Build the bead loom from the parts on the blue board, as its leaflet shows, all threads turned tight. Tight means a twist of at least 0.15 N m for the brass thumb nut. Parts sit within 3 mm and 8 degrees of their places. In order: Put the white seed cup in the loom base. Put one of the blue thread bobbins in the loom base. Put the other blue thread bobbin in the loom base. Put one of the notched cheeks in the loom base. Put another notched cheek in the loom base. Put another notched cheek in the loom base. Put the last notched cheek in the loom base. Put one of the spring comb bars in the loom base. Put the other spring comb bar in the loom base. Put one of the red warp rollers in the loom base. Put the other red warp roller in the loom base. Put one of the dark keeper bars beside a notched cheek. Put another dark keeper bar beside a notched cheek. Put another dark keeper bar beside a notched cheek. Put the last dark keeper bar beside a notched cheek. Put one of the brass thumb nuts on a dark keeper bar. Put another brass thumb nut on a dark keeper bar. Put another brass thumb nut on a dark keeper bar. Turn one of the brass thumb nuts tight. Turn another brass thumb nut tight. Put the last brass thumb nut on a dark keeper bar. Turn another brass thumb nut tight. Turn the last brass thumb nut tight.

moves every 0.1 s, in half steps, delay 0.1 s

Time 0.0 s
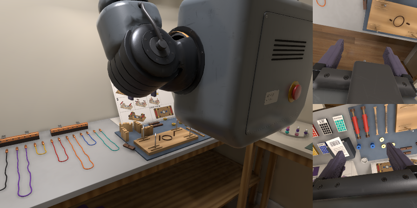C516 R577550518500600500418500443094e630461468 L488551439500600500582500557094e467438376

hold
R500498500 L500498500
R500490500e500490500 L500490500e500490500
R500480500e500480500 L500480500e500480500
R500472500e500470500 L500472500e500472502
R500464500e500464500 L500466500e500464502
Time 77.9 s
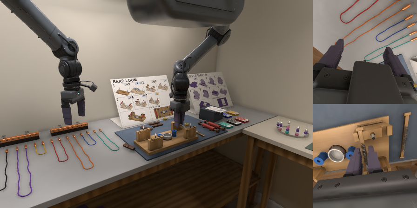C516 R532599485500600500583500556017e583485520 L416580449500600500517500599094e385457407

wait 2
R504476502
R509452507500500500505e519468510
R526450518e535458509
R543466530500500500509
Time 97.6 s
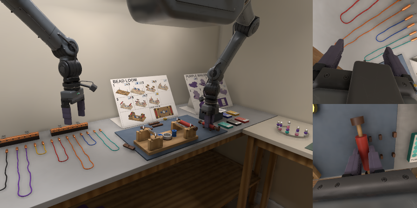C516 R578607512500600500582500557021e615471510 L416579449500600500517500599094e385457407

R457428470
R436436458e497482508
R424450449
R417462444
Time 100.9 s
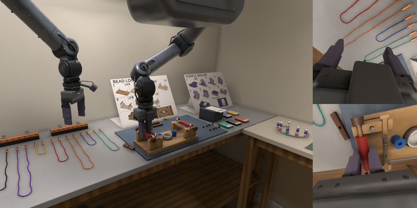C516 R490600452500600500582500557021e534500505 L416580449500600500517500599094e385457407

hold
hold
hold
R500500500500500500510
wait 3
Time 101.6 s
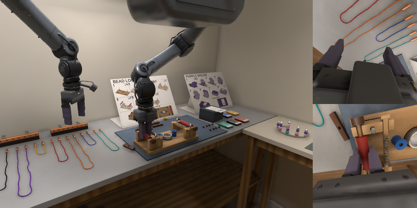C516 R490601452500600500582500557021e534500505 L416580449500600500517500599094e385457407

hold
hold
hold
hold
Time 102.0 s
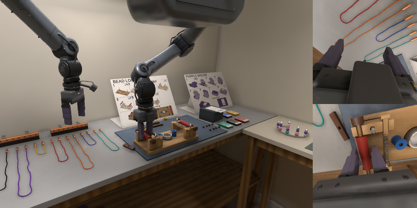C516 R490601452500600500582500557031e534500505 L416580449500600500517500599094e385457407

R500476500 L485496491500492500500
R500456500500500500504 L470494479500482500500
R496460500500506500500 L457492470500476500500
R496474500502514498512 L453494468500472500500e484508438
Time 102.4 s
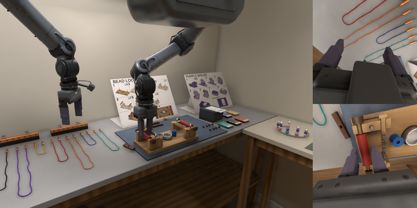C516 R490594452499600500582501557031e534498507 L411579446500600500508500600094e383455400

R490480501502524498500 L451498465500470500500
R484484503502532500520e486496495 L453502466498472500500
R482488504502536498500e474484498 L464506475500478500500
R479490506502536498526e468482497 L474510482500484500500
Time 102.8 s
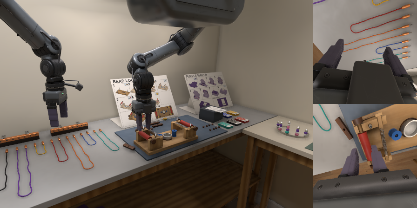C516 R488590453500600502592499539031e530496506 L401578439500600500486500599094e380457389

R478492502502536498500e466480497 L485508491
R480496504502536498522e470484493 L496502498
R480498504502536498500e475488492
R482498502502536498507e473486491
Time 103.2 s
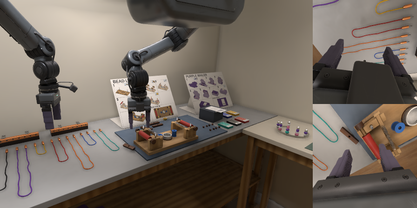C516 R483589454502600503599497512064e524493505 L398579437500600500481500598094e380457388

R480500502502536498500e477490490
R480502502502536498507e479492490
R482506504502536498500e483498488
R482508504502536498507
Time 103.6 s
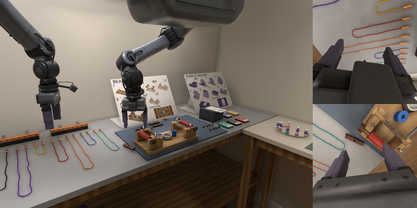C516 R479589454504600504599496484078e519491502 L398580437500600500482500598094e380457388

R484510503500536498500e489506487 L500500500
R484512501500536498503e481494488
R484514503500536498500e483498486
R486516503500536498500
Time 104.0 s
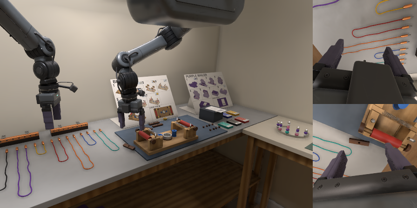C516 R475592455507600503590495457088e516491500 L398579437500600500482500598094e380457388

R490520501500534498500
R490522501500532498500
R488526501500522498500
R490534501502512498500
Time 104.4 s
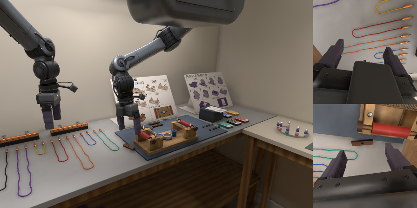C516 R472596455509600501576493436088e516495496 L398580437500600500482500598094e380457388

R494540499
R496538500
R500524502
hold
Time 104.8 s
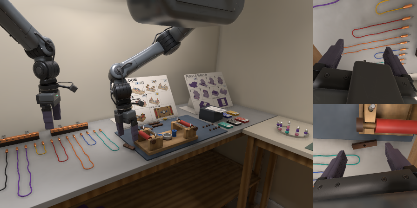C516 R471604455510599501574493433088e515498492 L398580437500600500482500598094e380457388

R500500500
hold
R500506500
R500532498
R502556496498500500493
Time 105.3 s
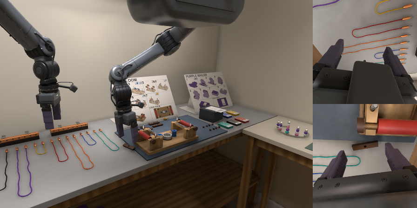C516 R471606456510600501574493433088e515499490 L398580437500600500482500598094e380457388

R502544496
R502522500
hold
R500502500500500500493
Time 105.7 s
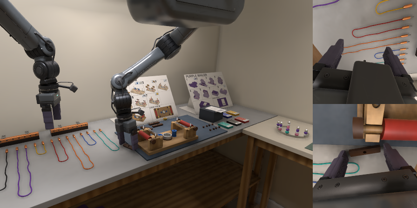C516 R471614455510599500574493433081e515502487 L398580437500600500482500598094e380457388

hold
R500500500500500500493
hold
R500500500500500500493
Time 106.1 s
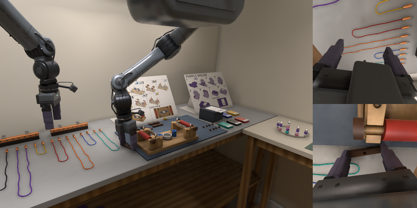C516 R471614455510599500574493433069e515502487 L398580437500600500482500598094e380457388

hold
hold
R500472500
R502442498e501474534
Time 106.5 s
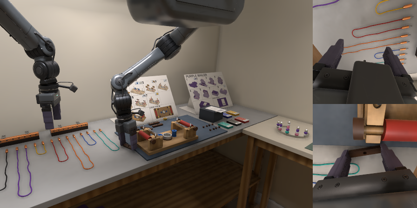C516 R471612455510600500574493433069e516501488 L398580437500600500482500598094e380457388

R508426501e502468540
R512426497500500500500e506470539
R514442495500490502500
R514462495498480502500
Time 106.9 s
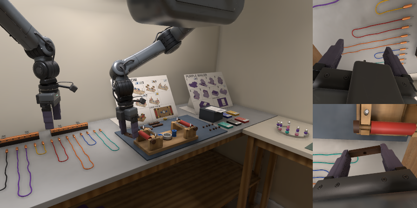C516 R473597454509600501576494436069e517495497 L398580437500600500482500598094e380457388

R514470495496472504500
R517470493495466506500
R521472494493464505500
R523476492494464503500
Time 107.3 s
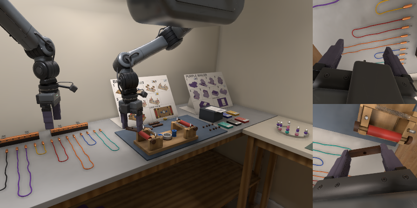C516 R477590453505600499590495456069e520491503 L398580437500600500482500598094e380457388

R523480492494464503500
R523482490494464503500
R525484492494464503500
R527484492492462503500
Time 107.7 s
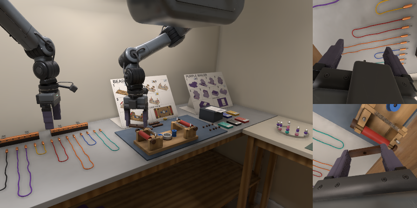C516 R483586451503600495599496483069e523488507 L398580437500600500482500598094e380457388

R527488490492462501500
R527490490494464501500
R529490491492464501500
R531492491492464501500
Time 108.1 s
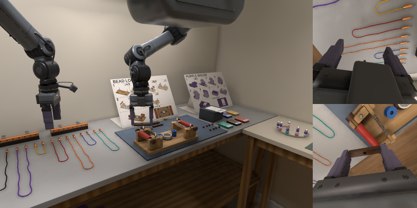C516 R489583449504599490599498512069e526485511 L398580437500600500482500598094e380457388

R533494489492464499500e505486511
R533496489492464499500
R533498489492464499500
R537502489492464497500
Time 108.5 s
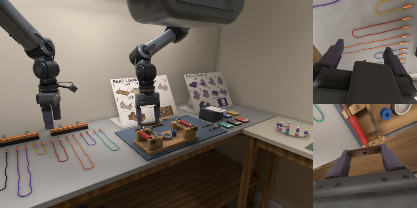C516 R496582447507599486592499540069e527483513 L398580437500600500482500598094e380457388

R531508491494470497500
R525512492494476497500
R515522493496484500500
R506530499
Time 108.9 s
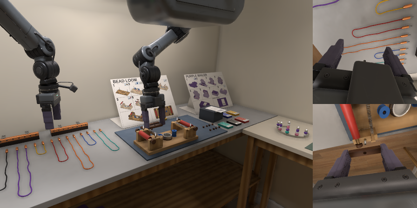C516 R502585445511598484583500556069e528484513 L398580437500600500482500598094e380457388

R502520500
hold
hold
hold
R498508500496500498500
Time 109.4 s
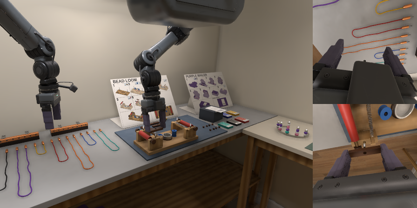C516 R502588445511598484583500556069e528485512 L398580437500600500482500598094e380457388

R498516500492500495500
R500516500
R500516500
R500522500
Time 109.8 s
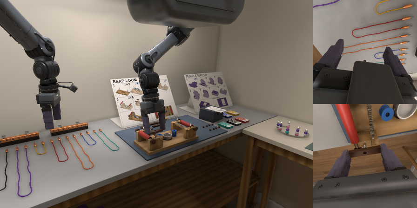C516 R502591445513597480582500557069e529487512 L398580437500600500482500598094e380457388

R500526500
R500522500
R500514500
R500506500
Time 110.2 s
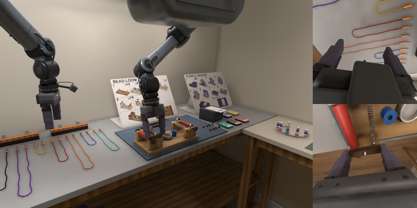C516 R502596445513597480583500556069e529490510 L398580437500600500482500598094e380457388

hold
R500500500
hold
R500500500500500500510
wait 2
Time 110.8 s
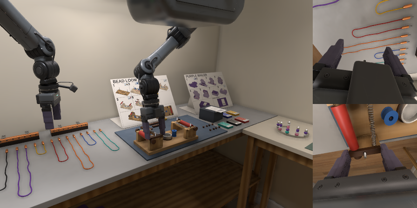C516 R502596445513597480583500556071e529490510 L398580437500600500482500598094e380457388

hold
hold
hold
R497478510502508500500
R494458522504516500503
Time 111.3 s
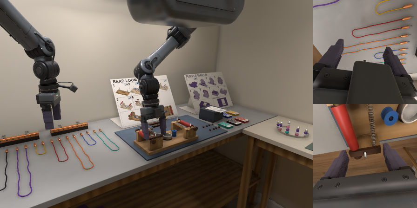C516 R502594446513597481584500555079e530489511 L398580437500600500482500598094e380457388

R490456547506524503500e525464534
R486466569506530505505e537460540
R485480581506532503500
R485494579506532503507
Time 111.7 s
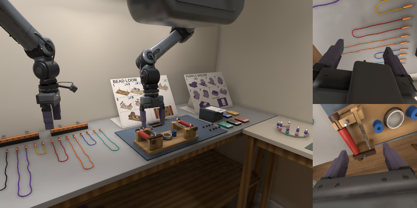C516 R499587459507598483593500536084e537481519 L398580437500600500482500598094e380457388

R483502577508534503500
R485508577508534501500
R485512577508534501500
R485516577508534501500
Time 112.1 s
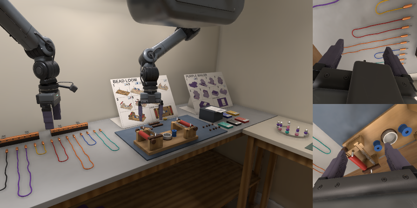C516 R495588477502599488600500510086e545479522 L398580437500600500482500598094e380457388

R485520573508532501500
R485524573510532501503
R485530575510534499500e502504498
R487534573508534499500e496508496
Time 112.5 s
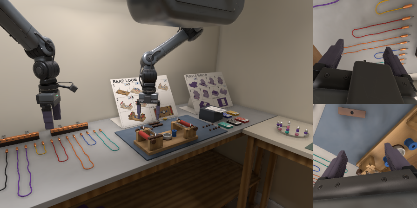C516 R492594493499600494599500484086e547480522 L399580437500600500482500598094e380457388

R488542569508532499500
R490548563508528499500
R492546541506522499500
R494536522504516500500
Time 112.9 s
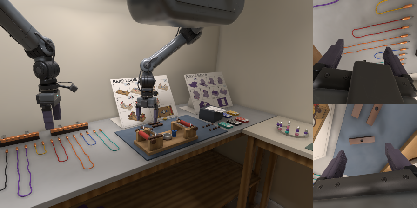C516 R490603506500600499593500463089e545485519 L398580437500600500482500598094e380457388

R499520508
hold
R500500500500500500500
hold
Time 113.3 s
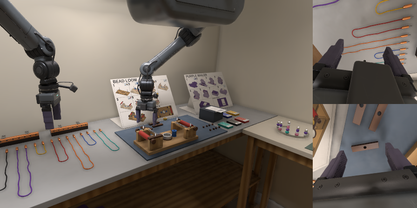C516 R490606508500600500592500460089e544487518 L398580437500600500482500598094e380457388

R500504500
R500526500
R500546500500500500493
R500538498
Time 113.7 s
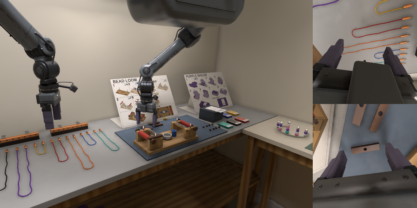C516 R490611507500600500592500460089e543490516 L398580437500600500482500598094e380457388

R500518500
R500506502
hold
R500500500500500500493
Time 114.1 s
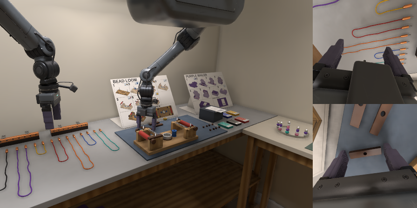C516 R489614507500600500592500460082e542492514 L398580437500600500482500598094e380457388

R500500500
R500500500500500500493
hold
R500500500500500500493
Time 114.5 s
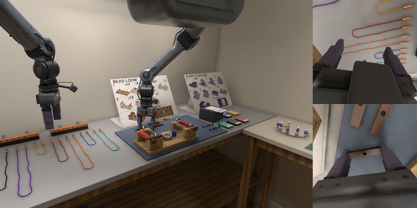C516 R489614508500600500592500460070e542492514 L398580437500600500482500598094e380457388

hold
hold
R500476498500494500500
R501452494500486500500
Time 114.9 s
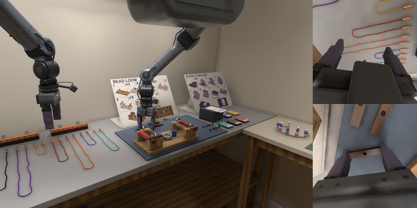C516 R489612507500600500593500462069e543491515 L398580437500600500482500598094e380457388

R499440484500476500500e504458524
R499440468500468500500
R498446458500464498500
R498454454498464498500
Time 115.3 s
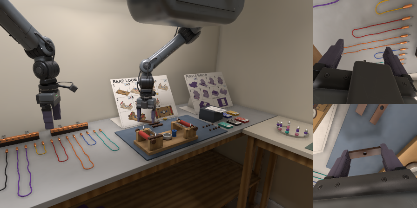C516 R489599501500600501599500484069e543482520 L398580437500600500482500598094e380457388

R497460449498462500500
R497466449500462500500
R497472445500464500500
R497472444500464500500
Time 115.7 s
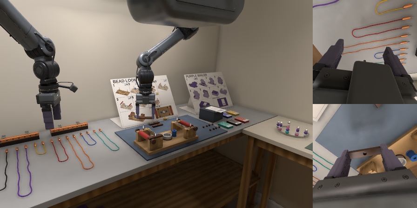C516 R489591490500600500599500512069e540478521 L398580437500600500482500598094e380457388

R497474442500462500500e466484495
R497478442500462500500
R496480437500464500500
R498482436500464498500
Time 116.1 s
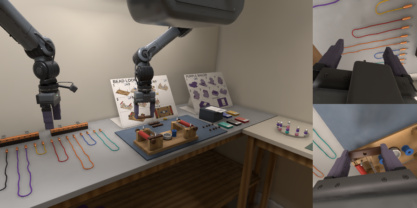C516 R488586476500600500592500540069e533475519 L398580437500600500482500598094e380457388

R498488440500470498500
R496498451500476500500
R499516472498486500500
R499528490
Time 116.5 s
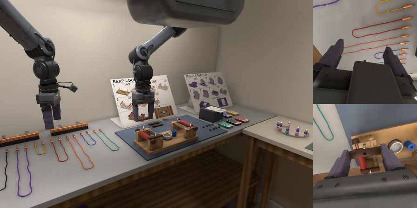C516 R487586466500600500583500556069e526477515 L398580437500600500482500598094e380457388

R500520498
R500508500
hold
hold
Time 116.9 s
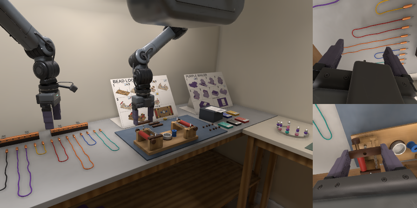C516 R487589466500600500583500556069e526479515 L398580437500600500482500598094e380457388

R500506500
R500514502
R500516500
R500516500
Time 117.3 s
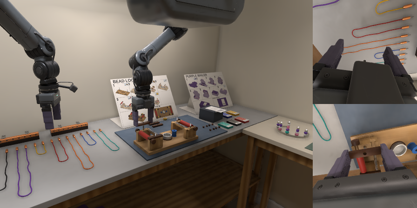C516 R487591466500600500583500556069e526480514 L398580437500600500482500598094e380457388

R500522500
R500526500
R500522500
R500514500
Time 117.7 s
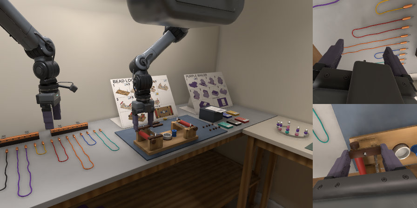C516 R487596466500600500583500556069e526483512 L398580437500600500482500598094e380457388

hold
R500502500
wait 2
R500500500500498500510
hold
